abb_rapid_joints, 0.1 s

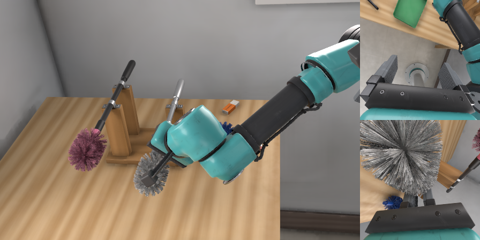R joints -23 79 44 -71 66 -19, 893 -1 928, 50 -53 -69, 77 -9 63, 15. L joints -22 5 126 -43 37 -129, 513 192 1144, 44 -5 -90, 1 -100 6, 94. Camera 730 769 1575, 12 -80 -59, -99 -7 -10
T_ROB_R: MoveAbsJ [-22.9,78.7,44.4,-71.4,66.2,-18.9], vmax, fine, tool0;
T_ROB_R: g_MoveTo 14.5;
T_ROB_L: MoveAbsJ [-22.3,5.4,126.1,-42.8,36.6,-128.6], vmax, fine, tool0;
T_ROB_L: g_MoveTo 94.0;

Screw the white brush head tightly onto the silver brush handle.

T_ROB_R: MoveAbsJ [-22.3,75.8,53.5,-81.3,62.8,-6.1], vmax, fine, tool0;
T_ROB_R: g_MoveTo 0.0;
